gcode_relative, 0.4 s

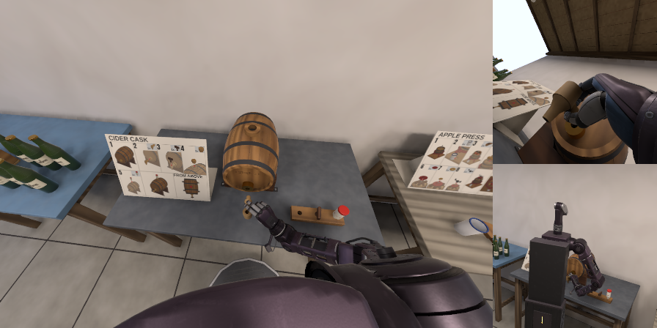R 360 -59 124, 80 56 -21, 4 30 95, 17, tips 12 23 104, 20 52 105, 5 54 105, -9 36 47, -18 35 43. Base. Camera 122 -14 734, 58 -9 -81, -15 -99 0

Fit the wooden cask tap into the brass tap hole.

G91 G1 X10.1 Y-0.1 Z1.1 A2.4 B0.0 C-1.0 S2.5
